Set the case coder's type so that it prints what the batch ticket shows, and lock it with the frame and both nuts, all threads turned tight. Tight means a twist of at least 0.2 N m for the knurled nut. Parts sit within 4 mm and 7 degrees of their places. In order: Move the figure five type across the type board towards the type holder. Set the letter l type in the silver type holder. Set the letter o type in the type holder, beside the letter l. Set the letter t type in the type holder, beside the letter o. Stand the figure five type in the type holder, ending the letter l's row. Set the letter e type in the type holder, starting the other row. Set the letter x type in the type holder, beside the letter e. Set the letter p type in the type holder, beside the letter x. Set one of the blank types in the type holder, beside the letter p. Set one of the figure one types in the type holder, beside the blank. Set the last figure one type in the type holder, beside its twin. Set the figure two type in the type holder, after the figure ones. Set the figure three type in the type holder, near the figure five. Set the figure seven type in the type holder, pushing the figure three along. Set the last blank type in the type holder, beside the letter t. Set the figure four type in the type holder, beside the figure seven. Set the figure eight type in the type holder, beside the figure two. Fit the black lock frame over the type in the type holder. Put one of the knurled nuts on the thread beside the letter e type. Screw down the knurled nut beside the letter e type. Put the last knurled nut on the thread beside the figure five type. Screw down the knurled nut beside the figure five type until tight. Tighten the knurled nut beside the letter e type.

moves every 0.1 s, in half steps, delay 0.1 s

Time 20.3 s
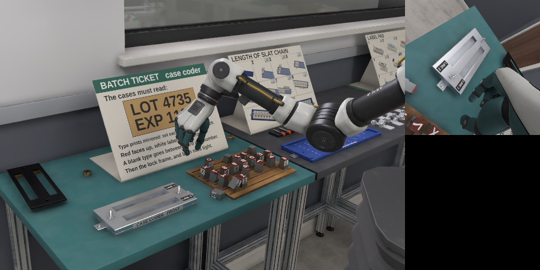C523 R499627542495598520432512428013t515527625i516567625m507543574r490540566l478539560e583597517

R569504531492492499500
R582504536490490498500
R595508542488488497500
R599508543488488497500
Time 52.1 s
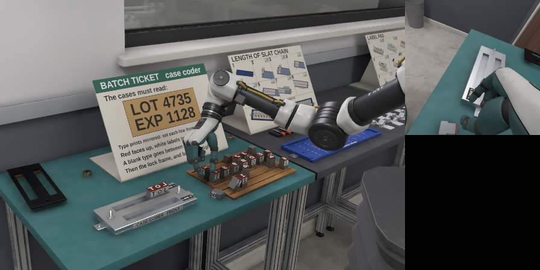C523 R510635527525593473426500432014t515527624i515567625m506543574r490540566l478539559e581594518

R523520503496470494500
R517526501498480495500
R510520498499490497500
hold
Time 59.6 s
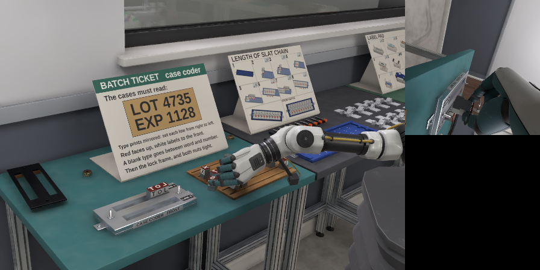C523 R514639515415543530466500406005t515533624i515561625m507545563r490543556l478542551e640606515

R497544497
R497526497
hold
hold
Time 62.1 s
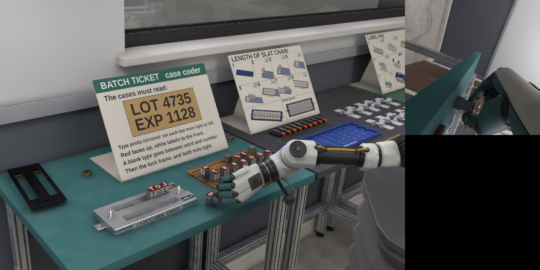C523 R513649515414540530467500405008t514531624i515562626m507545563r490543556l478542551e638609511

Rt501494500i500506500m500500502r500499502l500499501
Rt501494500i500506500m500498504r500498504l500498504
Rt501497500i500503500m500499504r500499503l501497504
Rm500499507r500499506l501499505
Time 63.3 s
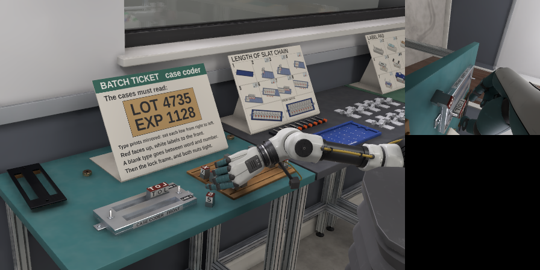C523 R513638515428556542450500414016t515525624i515569626m507543574r490540566l478540559e636613504

R493490497480544470500
R494492498478544474500
R494492498478544476500
R494492498476546479500
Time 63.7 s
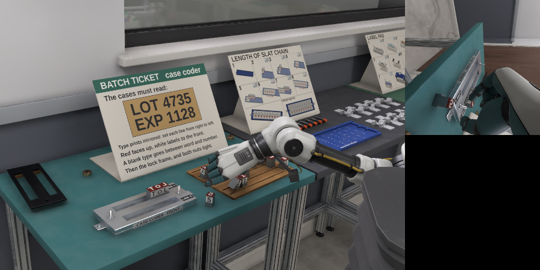C523 R513637515454573550427500432016t515525624i515569626m507543574r490540566l478540559e626620492

R494492498477546482500
R494494498478548484500
R494494498479548487500
R494494500478548491500
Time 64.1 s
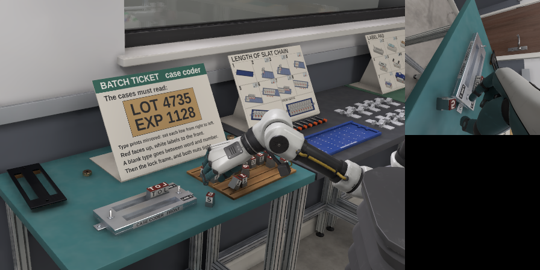C523 R513637515478585548409500459016t515525624i515569626m507543574r490540566l478540559e614622482

R496494500479550493500
R496494500481550494500
R496494498480550496500
R497494501481550499500
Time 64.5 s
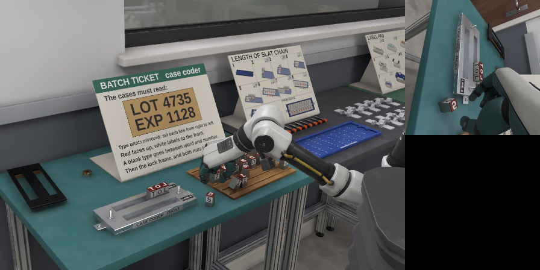C523 R513636515496592539400500491016t515525624i515569626m507543574r490540566l478540559e606622476

R497494501482552501500
R499496502482552501500
R498494499483552504500
R499496502483552504500
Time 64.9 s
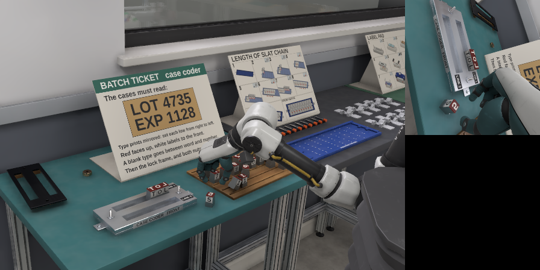C523 R513636515507596527403500526016t515525624i515569626m507543574r490540566l478540559e600622473

R500496500484552506500
R502496501486552507500
R502494501488552508500
R500494500488552508500
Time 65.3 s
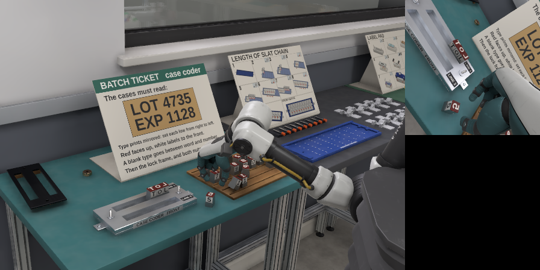C523 R513636515509599513419500558016t515525624i515569626m507543574r490540566l478540559e596621470

R500496500489552511500
R502496501491552511500
R502496501491552511500
R503496499493552512500
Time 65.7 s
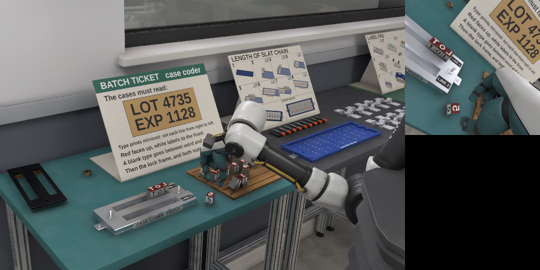C523 R513636515505600504444500583016t515525624i515569626m507543574r490540566l478540559e593620468

R503496499493552512500
R503496497495554513500
R503496499496552516500
R503498497498552516500
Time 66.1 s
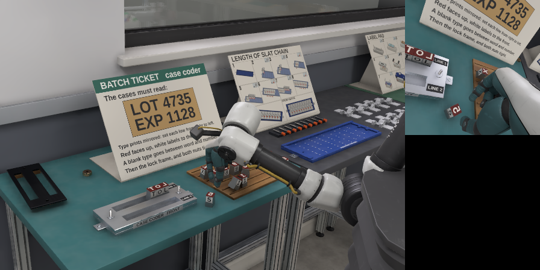C523 R513636515496600499476500597016t515525624i515569626m507543574r490540566l478540559e590619466

R505496498498552514500
R503496497500552515500
R503498497501550513500
R502504496501546513500
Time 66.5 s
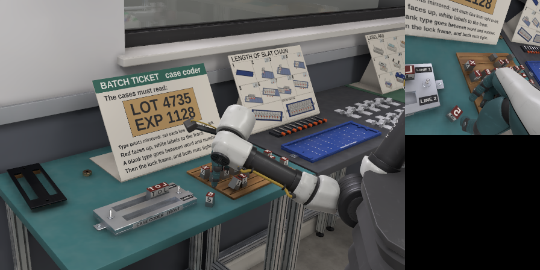C523 R513636515486599502511500599016t515525624i515569626m507543574r490540566l478540559e587618464

R502508496502540512500
R501520498503530508500
R501530498502518505500
R501526498501508503500
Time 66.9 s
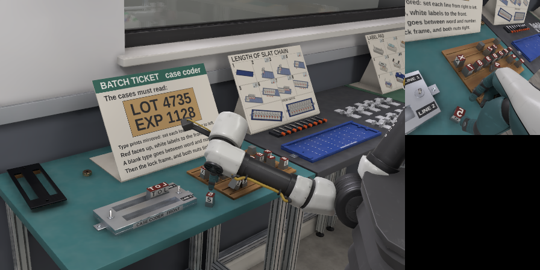C523 R513640515481598507532500595016t515525624i515569626m507543574r490540566l478540559e586617463

hold
hold
R501496498
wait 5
R501502498
R499510497
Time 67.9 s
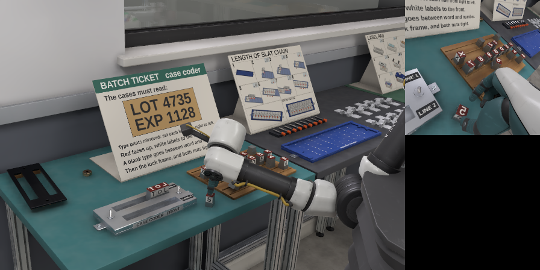C523 R513641515480598507533500594016t515525624i515569626m507543574r490540566l478540559e587617463

R497518497
R496522498
R498518499
R498514499
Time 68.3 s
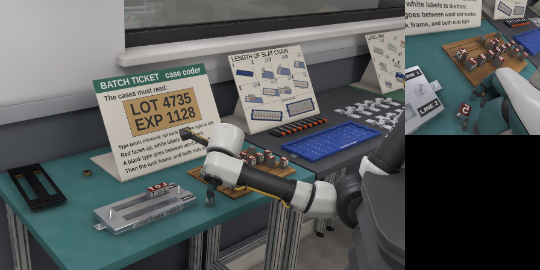C523 R512645515480598507533500594016t515525624i515569626m507543574r490540566l478540559e587617463

R498506499
R498504499
hold
hold
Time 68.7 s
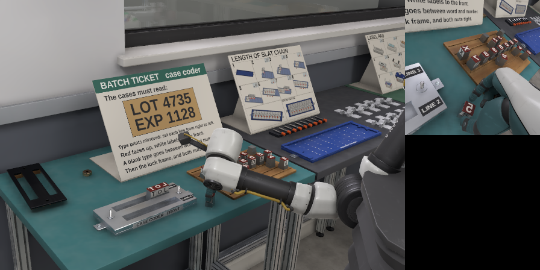C523 R512647516480598507533500594016t515525624i515569626m507543574r490540566l478540559e587617463

hold
Rt500505500i500494500
hold
Ri500494500
Rt500504500i500493500
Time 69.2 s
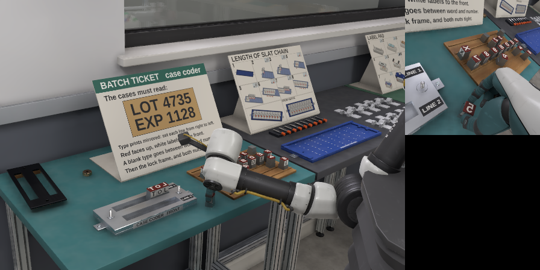C523 R512647516480598507533500594009t515529624i515563626m507543574r490540566l478540559e587617463

Ri501494500
Rt500500499i500497499
Rt501508498i502491497m500500499r500500499l501500499
Rt501516495i502484494m500500497r500500497l501500497
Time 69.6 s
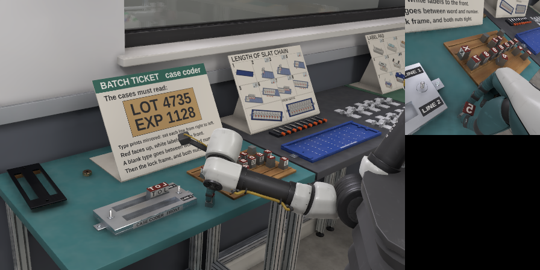C523 R512647516480598507533500594007t515529624i516560626m507543574r490540566l479540559e587617463

Rt502521493i503481492
Rm500500497r500500497l500500497
R503484497t502520493i503480492m500500497r500500497l500500498
R503460497m500500497r500500497l500501498
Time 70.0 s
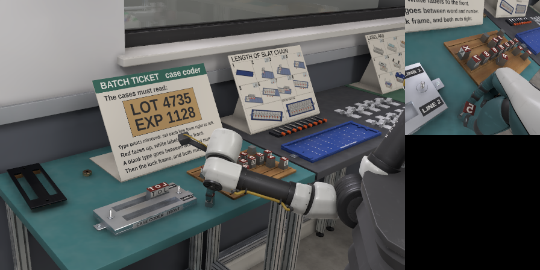C523 R512647516480598507533500594006t515531624i516559625m507543570r490540562l479540555e587617463

R493434495500496500500m500500497r500500497l501501498
R481416494498490499500
R455422488496478500500i504480492m500500497r500501497l500501498
R426446480496462500500
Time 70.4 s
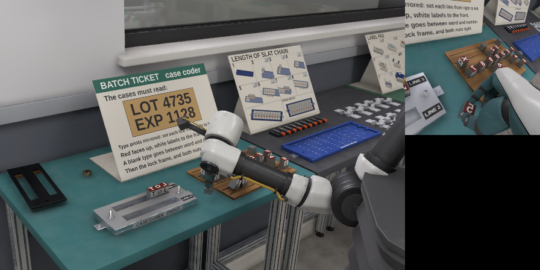C523 R508633515480598504526501596006t515531624i516559625m507544567r490540559l479541553e582615463

R405474473494450500500m500500497l500500498
R397488472493446501500t503519494m500500497r499501499l500501498
R396494474493446501500
R396496474493446501500m500501499r500501499
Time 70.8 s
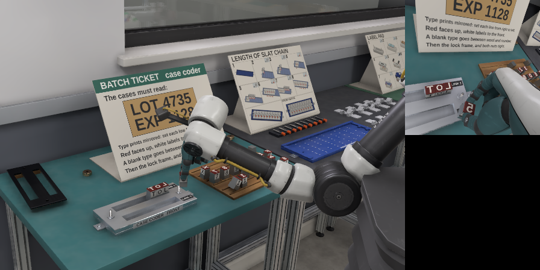C523 R489630510481598493492506600005t515531624i518559626m507544563r490542557l478542551e572609464

R397496472494446500500
R397494472494446500500
R397498472494448500500
R399502473494448500500
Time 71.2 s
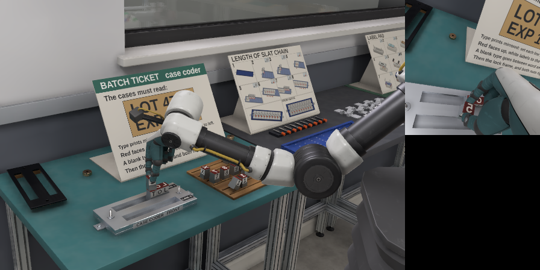C523 R468630504487598482458511590006t515531624i518559626m507544563r490542556l478542550e560599468

R412516476494456500500
R432532482496464500500t504520493m500501499r499501499
R458544487496478500500
R483546493
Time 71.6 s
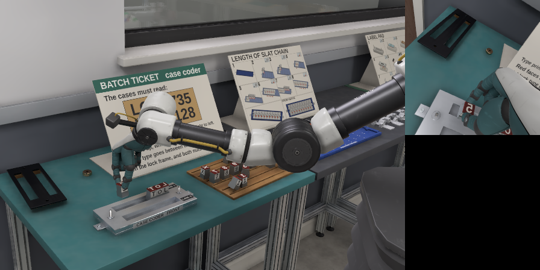C523 R454636501493597476437514576006t515531624i518559626m507545562r490543556l478542550e551588471

R497536497500498500500
hold
hold
hold
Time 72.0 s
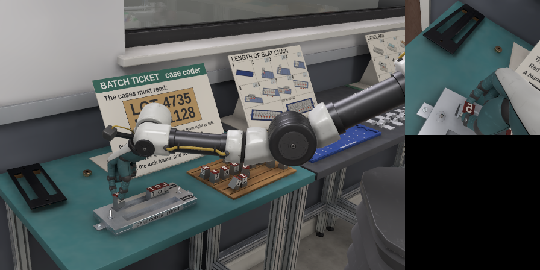C523 R453641500494597476436515576006t515531624i518559626m507545562r490543556l478542550e550587472

Rt505520493
R503498499
R503500499502510501500
R504504502502520501500
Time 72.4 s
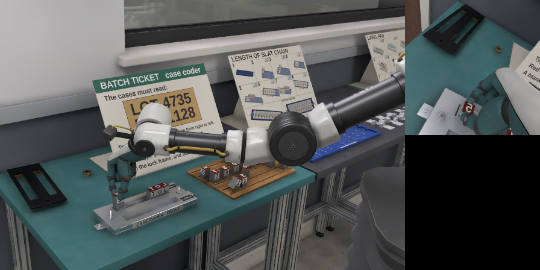C523 R453641501493597477438514577006t517531624i518559626m507545562r490543556l478542550e550587472

R503506499502518501500
R503506499
R501504498503502503500
R501502498507500505500
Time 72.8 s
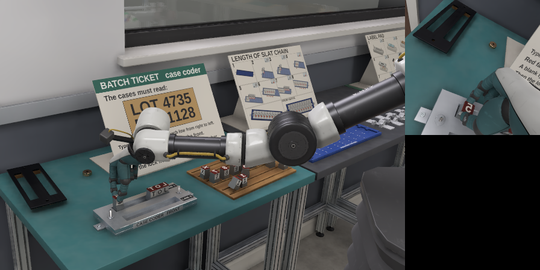C523 R453643501491597478444513582006t517531624i518559626m507545562r490543556l478542550e550586471

R504502495511500509500
R506504490514500512500
R506508490512500512500t502519494
R506512490510500508500
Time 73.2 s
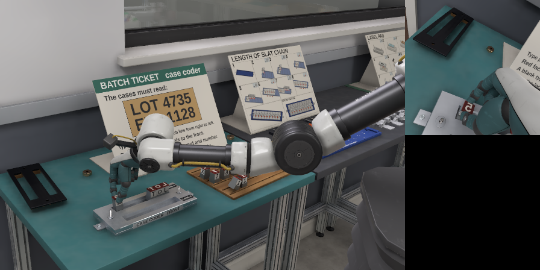C523 R453643500483598486443502582006t518532624i518560626m507545562r490543556l478542550e554592468

R504514491
R501512492
hold
hold
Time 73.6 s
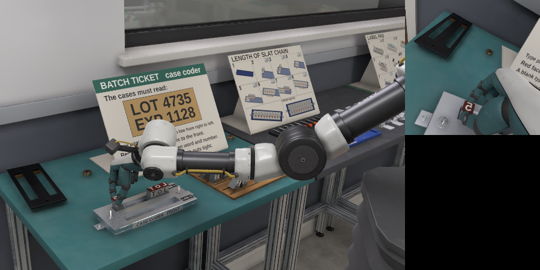C523 R453644500481598488443499582006t518532624i518560626m507545562r490543556l478542550e554592467

hold
R506508496
hold
Rt501510497i500490497
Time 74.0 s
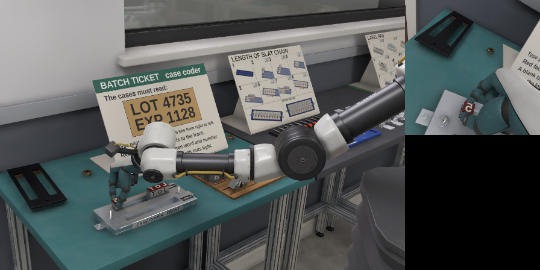C523 R453645500482598488443500582007t517531624i518559626m507545562r490543556l478542550e554593467

Rt501500500i500501500
Rt500498500i500502500
Rt501496500i501504500
Rt500496500i500504500
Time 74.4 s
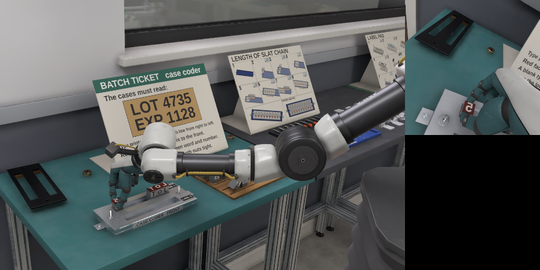C523 R453646500482598488443500582011t517529624i518562626m507545562r490543556l478542550e554593467

hold
Rt499500500i499503500m500499505r500498504l500498503
Ri498502500m500499506r500499503l501497504
R504484500t498501500m500500506r500498506l500498504
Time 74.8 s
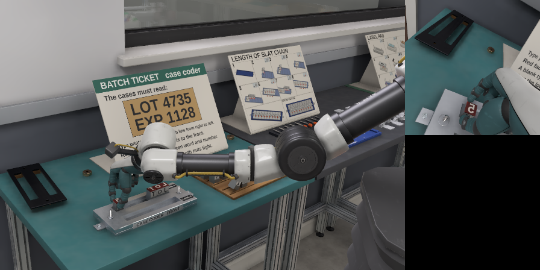C523 R453646500482598488443500582014t516527624i517566626m507544566r490541558l478540553e554593467

R508466501m499500506
R524454514503498497500t499500500m499500502l500501504
R549458533506498492500m500500502r500500502
R571472553510496487500m500500502r500500502
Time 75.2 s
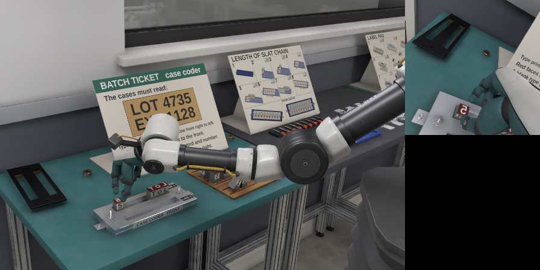C523 R457639503484598490443499582014t515527624i516567626m506544571r490540563l478540557e557596468

R583482565511496485500r500500502l500500501
R588490569511496485500m500500502r500500502
R590492570511496485500r500500502
R591494568511496485500m500499501l501499501
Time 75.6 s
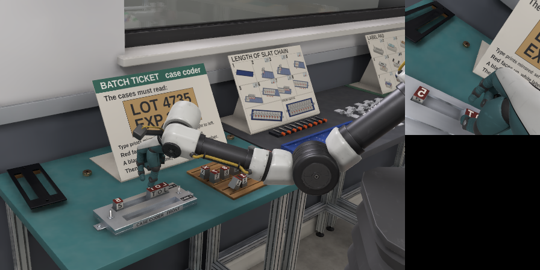C523 R474637516494600496441499580014t515527624i516567626m506544573r490540565l478540558e567605473

R591492568511496485500
R591492568511496485500
R590492570511496485500
R590494570512496486500
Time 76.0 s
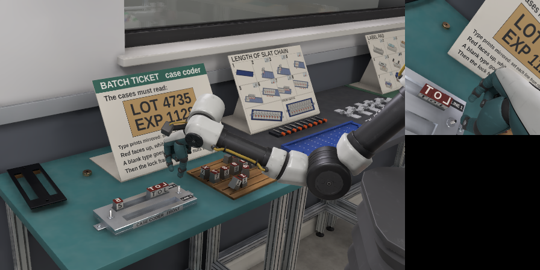C523 R492636531503600503438500579013t515527624i516567626m506543574r490540566l479540559e578611483

R589494567512496486500
R589494567511496485500
R589492567511496485500
R589492567512496486500
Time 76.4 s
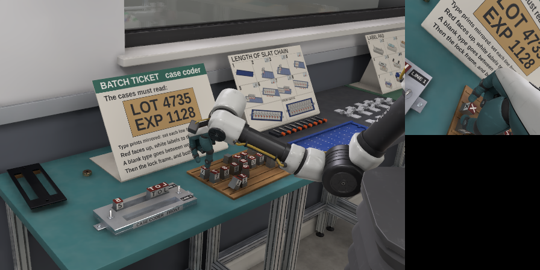C523 R510636545513599511436500577013t515527624i516567626m506543574r490540566l479540559e590614494

R589494567512496486500
R590494570512496486500
R589494567512496486500
R587494567512496486500
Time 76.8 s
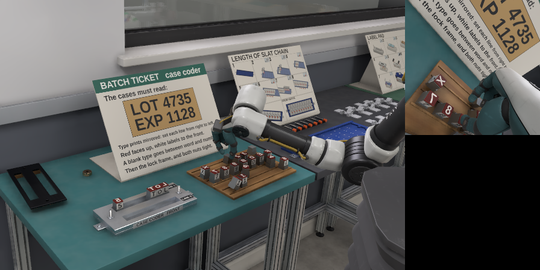C523 R527635559521596520434499575013t515527624i516567626m506543574r490540566l479540559e607612508

R586496564512498486500
R580500562510498487500
R569506553508498490500
R553514539508498492500
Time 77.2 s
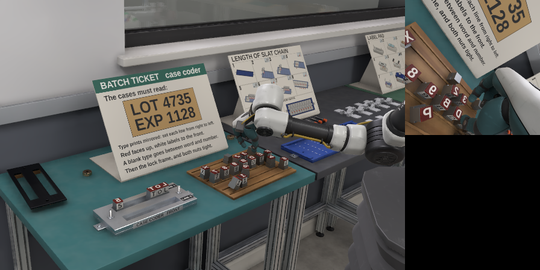C523 R543636571529592527432500574013t515527624i516567626m506543574r490540566l479540559e623603522

R537524526504498495500
R519524512502498496500
R508514506
hold
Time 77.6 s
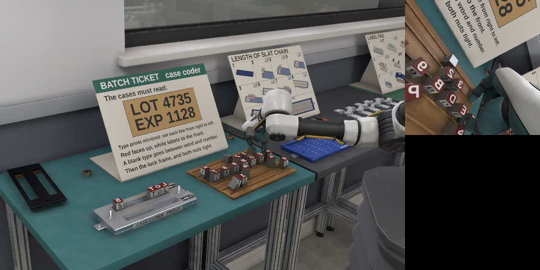C523 R549640575531591529431500573013t515527624i516567626m506543574r490540566l479540559e629600525

hold
hold
R499504502500502500500
R500512504502504501500
R502518505
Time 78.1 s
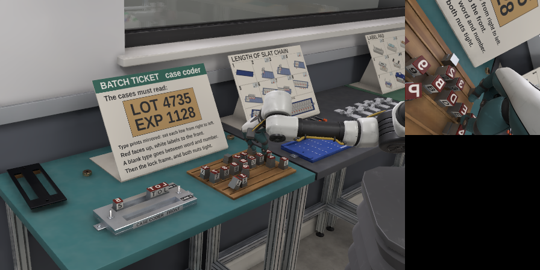C523 R549641576531591529432500573013t515527624i516567626m506543574r490540566l479540559e628601524

R504518506
R505516504
R506512502
R504506502
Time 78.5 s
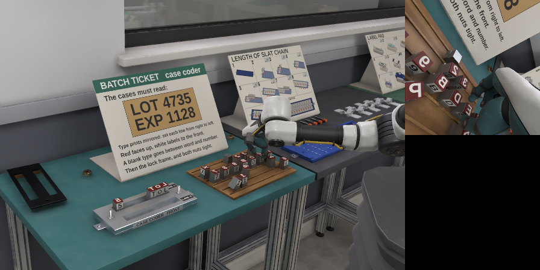C523 R550645577531590529433500574013t515527624i516567626m506543574r490540566l479540559e629602523

R502502501
hold
hold
hold
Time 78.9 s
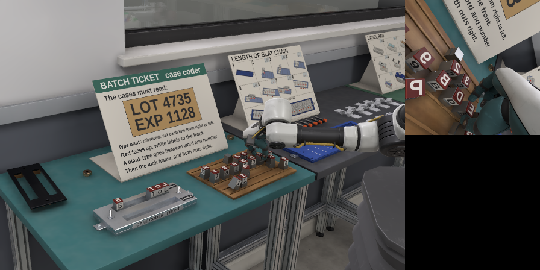C523 R550646578531590529433499574013t515527624i516567626m506543574r490540566l479540559e629602523

Rt500505500i500494499
hold
Ri500494500
Rt500499500i500498500
Rt500507498i500494498r500500499
